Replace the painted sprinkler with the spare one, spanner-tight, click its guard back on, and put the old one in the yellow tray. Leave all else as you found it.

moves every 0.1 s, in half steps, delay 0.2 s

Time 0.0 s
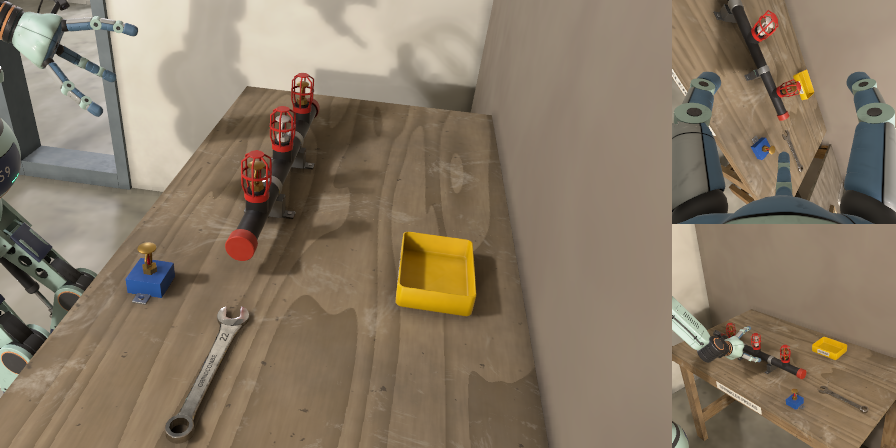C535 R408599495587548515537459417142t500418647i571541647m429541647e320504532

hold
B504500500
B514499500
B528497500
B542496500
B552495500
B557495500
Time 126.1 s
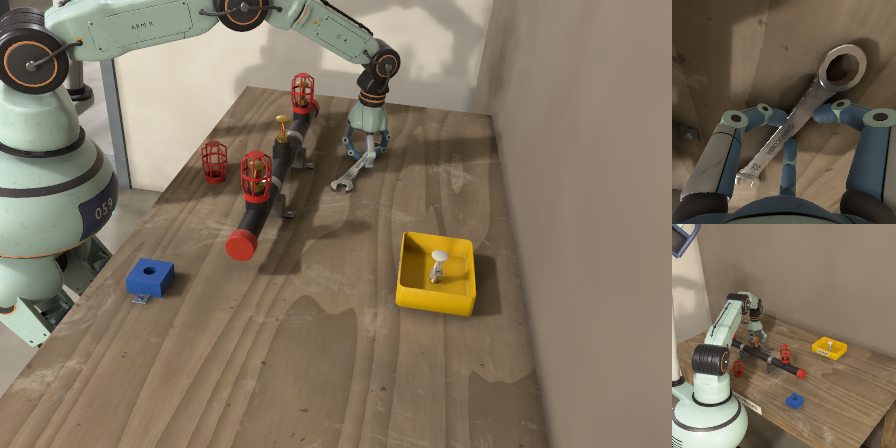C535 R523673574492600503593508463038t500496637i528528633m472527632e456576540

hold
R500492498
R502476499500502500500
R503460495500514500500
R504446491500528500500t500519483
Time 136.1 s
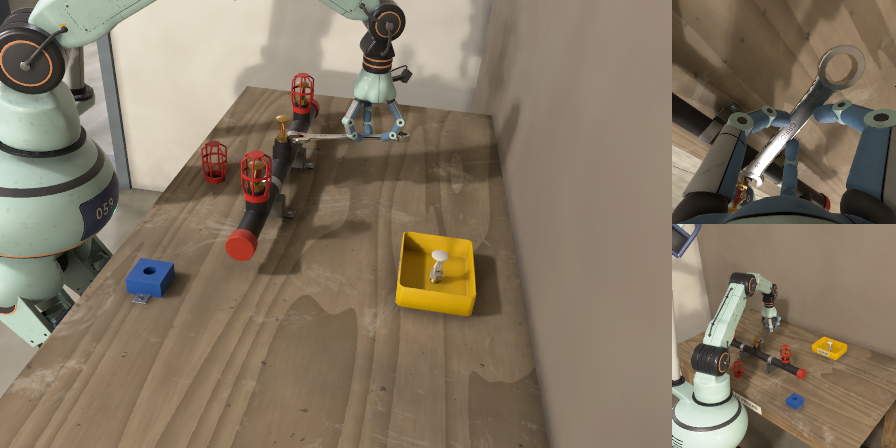C535 R524644545498600506515506401037t500500638i528529634m472529634e448546521

R492500498501502502500
R492498498506504501500
R493498496510506502500
R492498498512508503500
R494498499508506502500
R494498499504504501500
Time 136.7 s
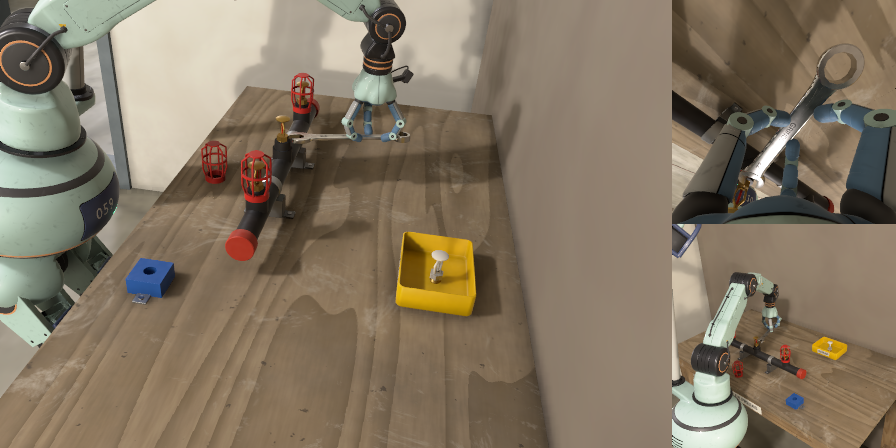C535 R524643545498599512512512401037t500500638i529528634m473529633e448546520

hold
hold
hold
hold
R494498500500496500500
R492498500500486500500
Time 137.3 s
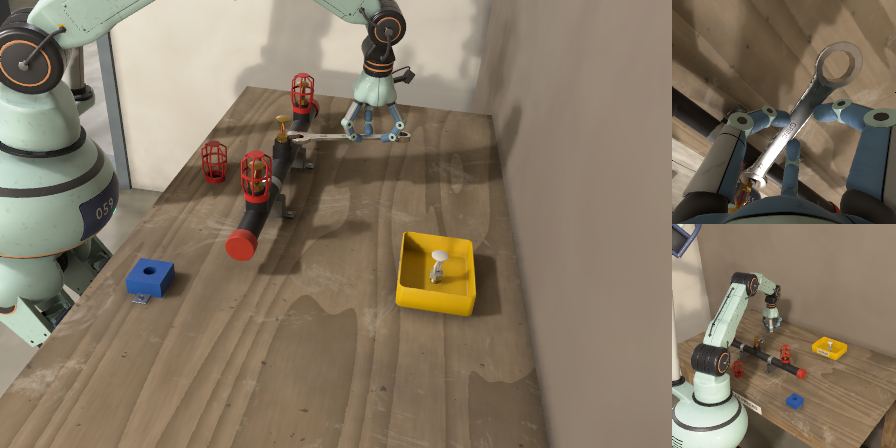C535 R524643545498599515510515402037t500500638i529527634m473530633e448545519

R494500500500486502500
R494500499500492502500
hold
hold
hold
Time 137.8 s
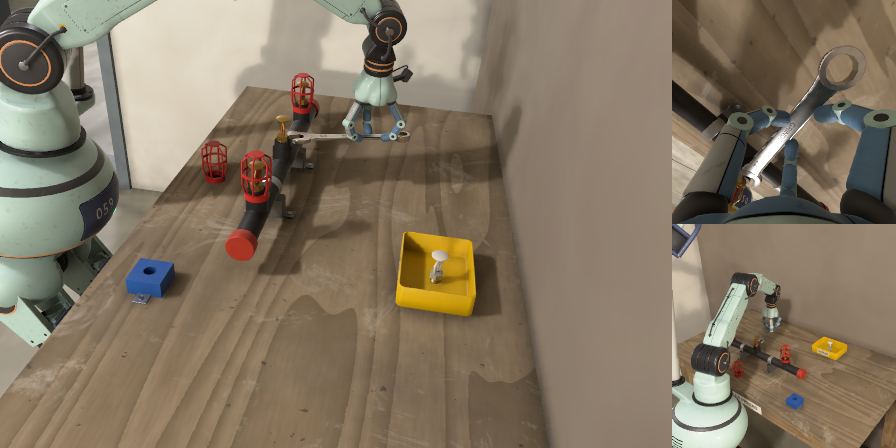C535 R524643545497599515518515403037t500500638i528529633m472528634e448546519

hold
R494498499500502502500
R493498496500508502500
R493500496500512502500
R492500498500514502500
R492500498500512502500
hold
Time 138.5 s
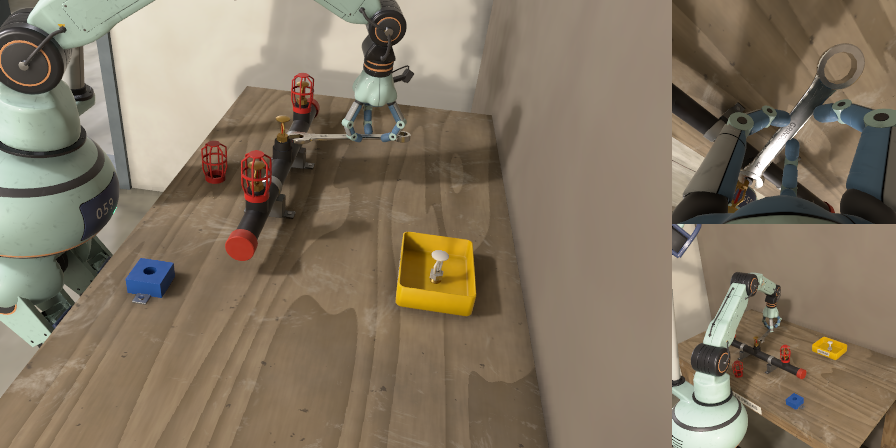C535 R524643545498599515512515402037t500500638i529528634m473529633e448545519

R494500500
hold
R494498500
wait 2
R496500501
R500500502
R503498503
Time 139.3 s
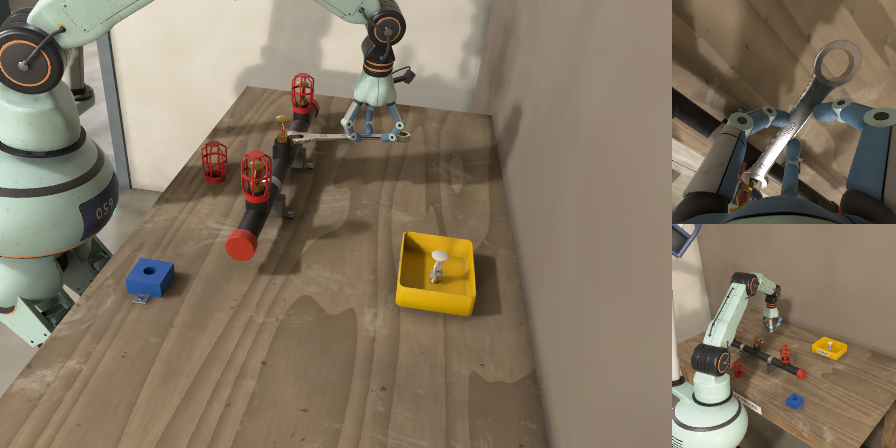C535 R524643545498599515509515401037t500500638i530527634m474530633e448545519

R505498503
hold
hold
hold
R500498500502502500500
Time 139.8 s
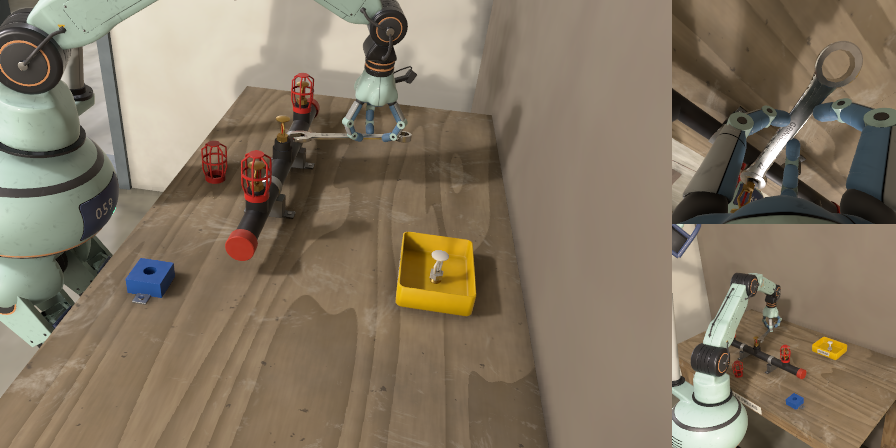C535 R525643545498599515508515401037t500500638i529527634m473529633e449546519

R496498499508504502500
R490498498514504502500
R490496498512504501500
R490496498506502501500
R490498498
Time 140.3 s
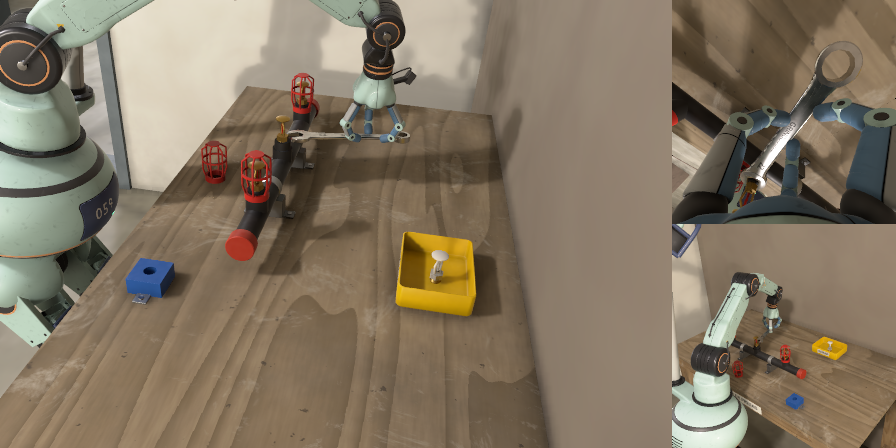C535 R523643545498598522505522403037t500500638i529527634m473529633e448545518

R493500496
R493500496
R492498498
R492498498
R492498498
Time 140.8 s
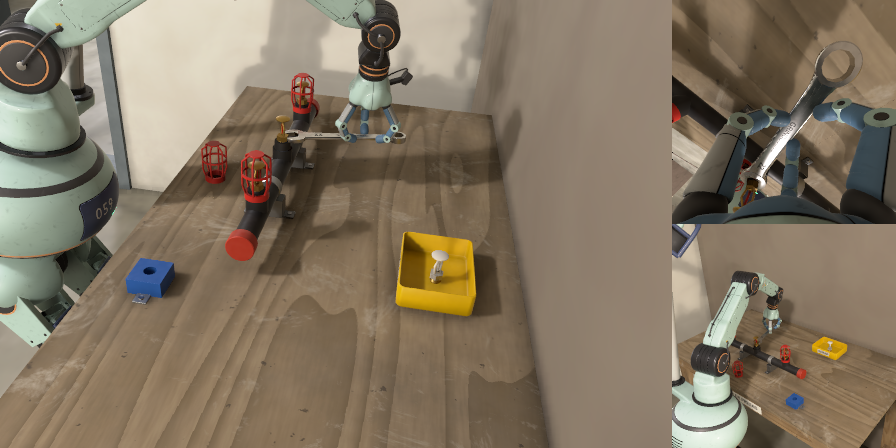C535 R521643545498597523505523403037t500500638i529527634m473529633e447543516

R493498496
R492498498
R490500498500502502500
R488500497
R487498495
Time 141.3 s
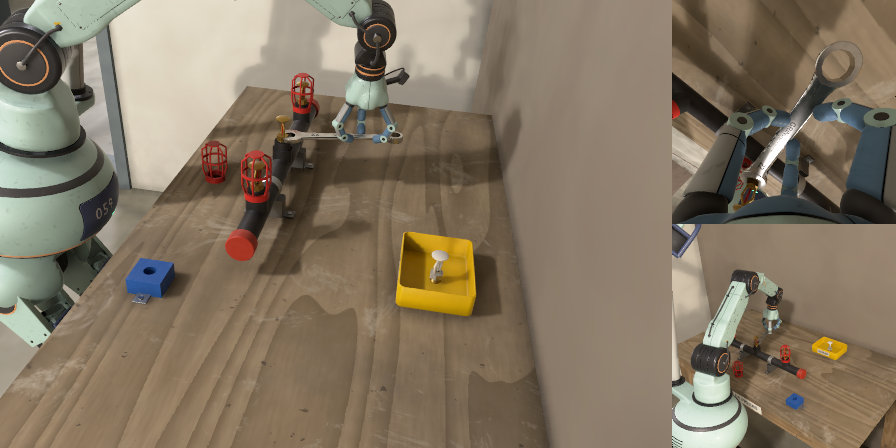C535 R519643544498597523505523403037t500500638i529527634m474529633e445541516

R488496497
R490498498500502500500
R492500498
R492500498
R492498498
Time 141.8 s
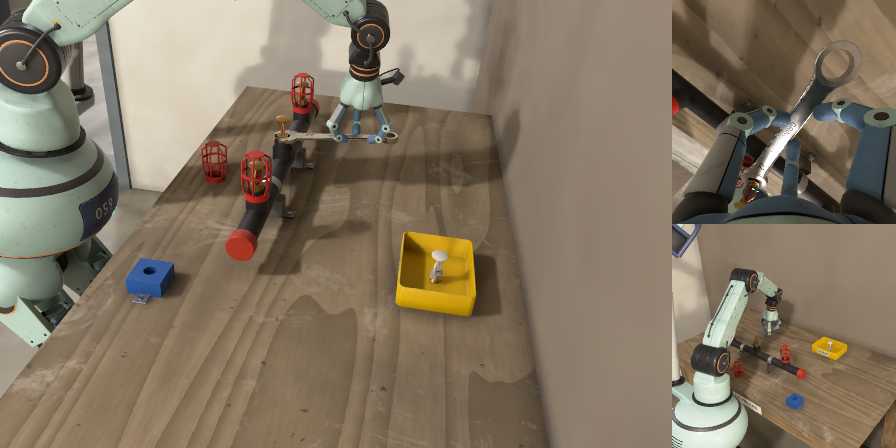C535 R517643543498597523504523403037t500500638i529527634m474529633e444539515

R490498498
R500498500
hold
hold
hold
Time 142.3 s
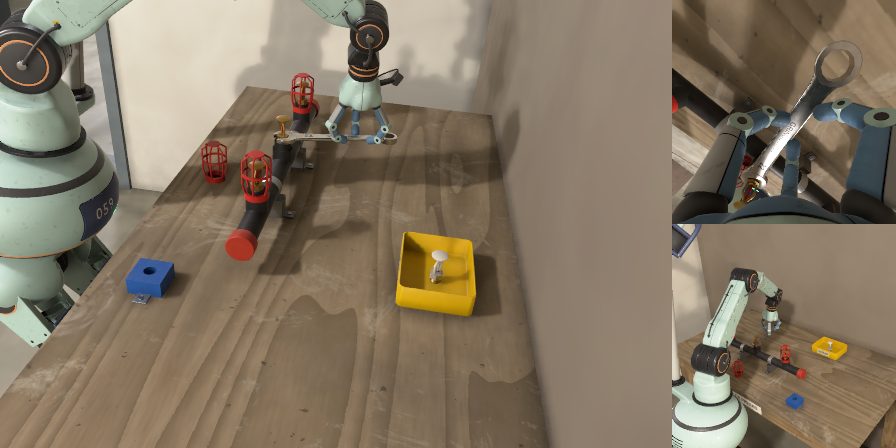C535 R516643543498597523504523403037t500500638i529527634m474529633e444539515

hold
hold
R500498494500506502500
R499498487500512502500
R500498477500516500500
R501498471500520500500
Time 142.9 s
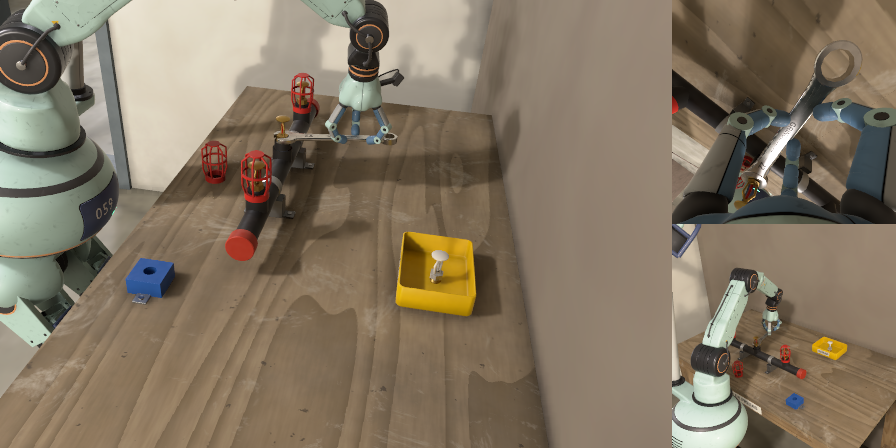C535 R517643542499597523500523403037t500500638i530527634m474530633e444538515

R500498467500522502500
R499500465500522502500
R497500464500522502500
R495498464500522502500
R493498463500522502500
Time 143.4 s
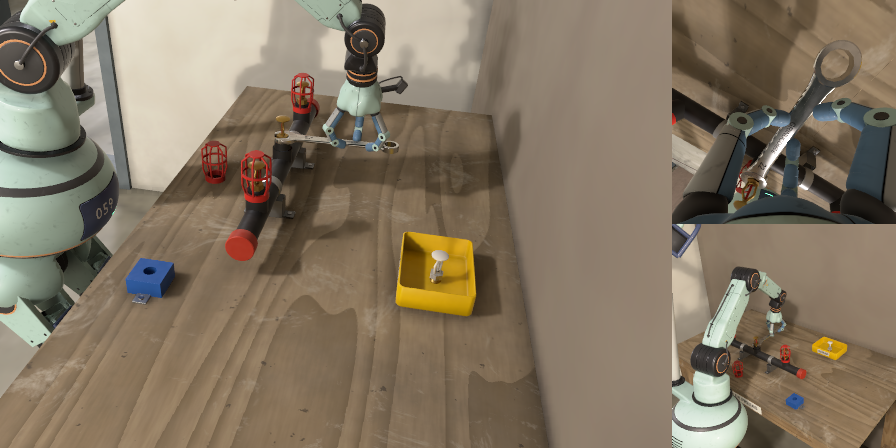C535 R517643534503597523482523405037t500499639i529526634m474529633e442536511

R490498460498522501500
R488498460498522501500
R487498462500522502500
R487498464500520502500
R486498467498518501500
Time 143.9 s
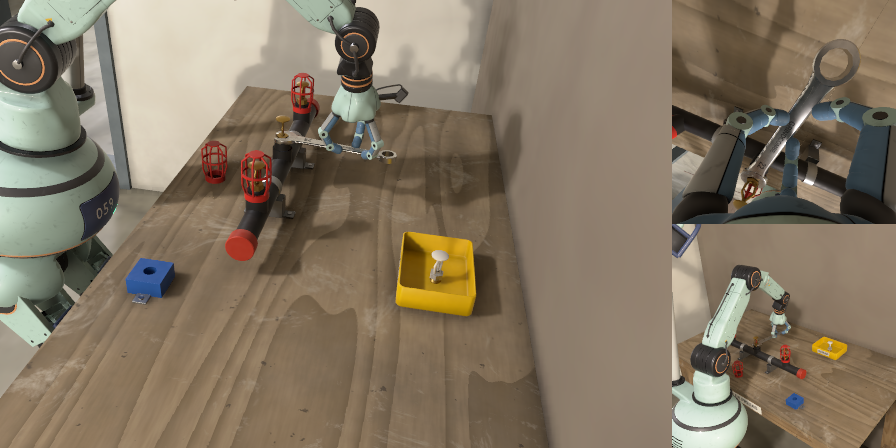C535 R516643526508597523463524410037t500498639i529525634m474528634e439533507

hold
R491498485
hold
R492498490500502502500
hold
hold
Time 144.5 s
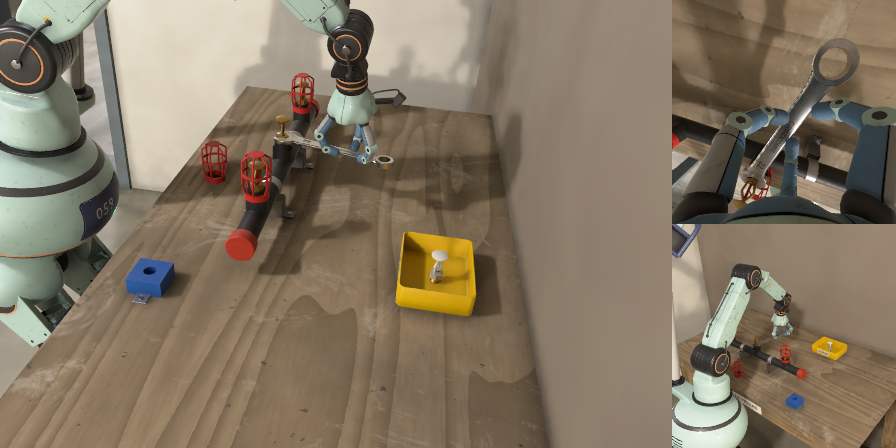C535 R515643523510597522456524413037t500498639i529525634m474527634e438532506

hold
R493500488
R491500485498504501500
R490498483498506501500
R490498483
R490500483499506504500
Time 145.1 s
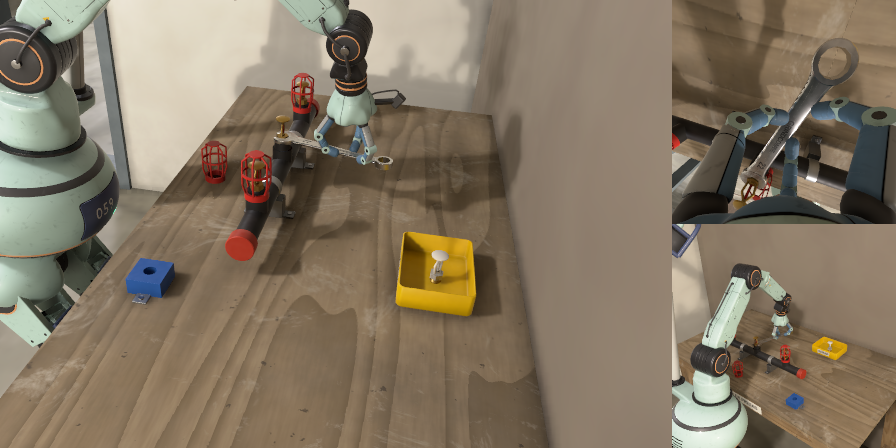C535 R515643522510597522455524414037t500498639i529524635m474527634e438532506

R490498483499506504500
R490498483498506501500
R488498482498506501500
R488498481500506502500
R499498498500500502500
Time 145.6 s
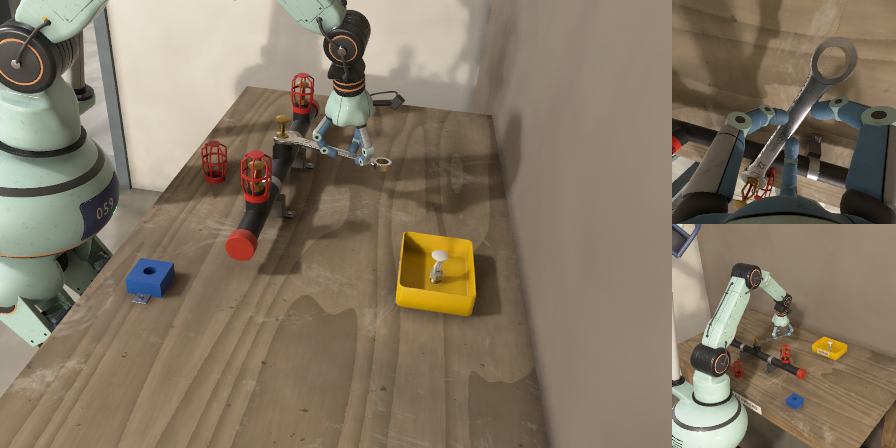C535 R514643521511597521451524416036t500496640i530523635m474527634e437531505

R498498500
hold
Rt500520484i498491498
hold
hold
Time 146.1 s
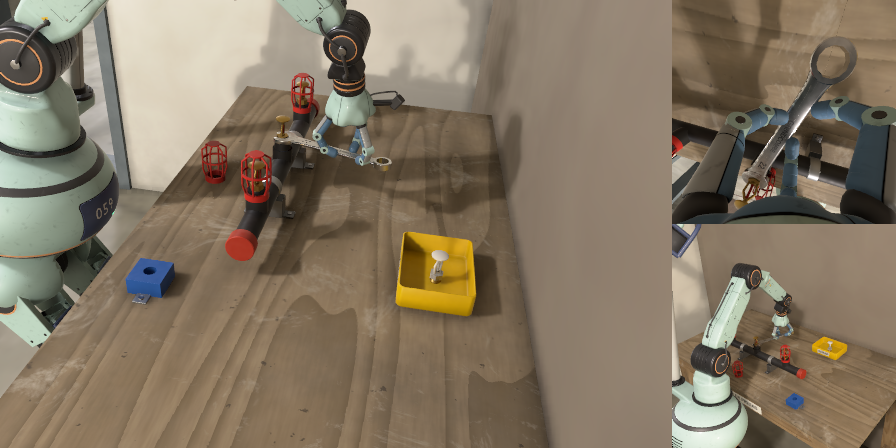C535 R514643521511597521451524416037t500497640i530524635m474527634e437531506

R499500504497496503500
R503502511495490503500
R501502511498492501500
R500498506500496502500
hold
hold
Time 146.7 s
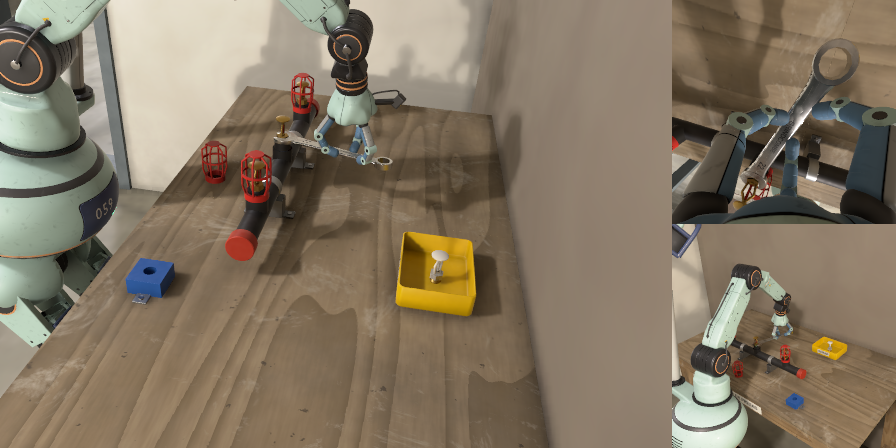C535 R515643523509597520455522414037t500498639i530525634m474528634e438532507

hold
R500500502
R502500500
R504498499
R506498500
R509498498
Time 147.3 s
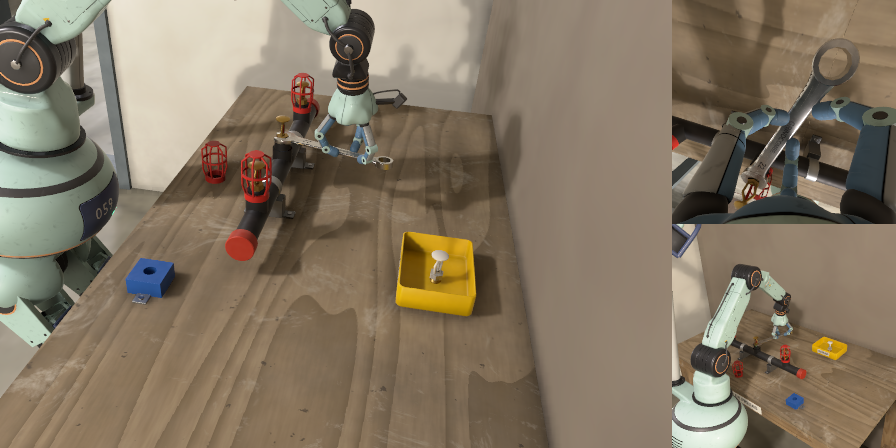C535 R515643523509598520456522413037t500498639i530525634m474528634e439533507

R511498499
R511498499
R511500499
R511500497
R511498497
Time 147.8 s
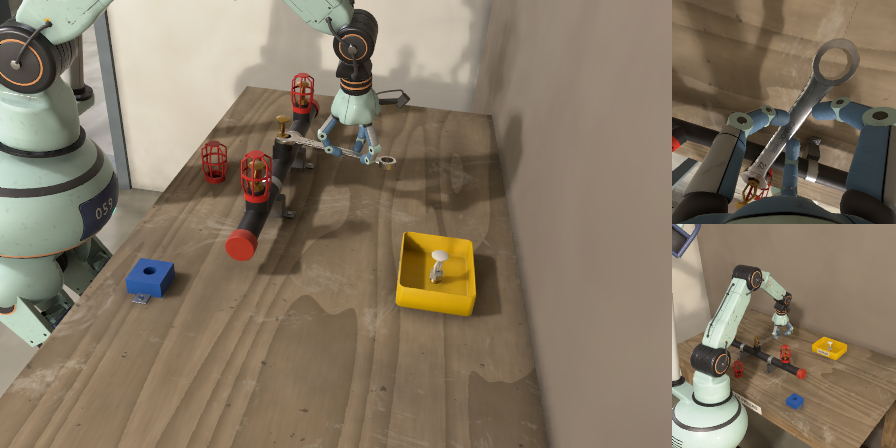C535 R517643523509598520456522413037t500498639i530525634m474528634e440534507

R513498497
R513498497
R511498497
R511498499
R509500498
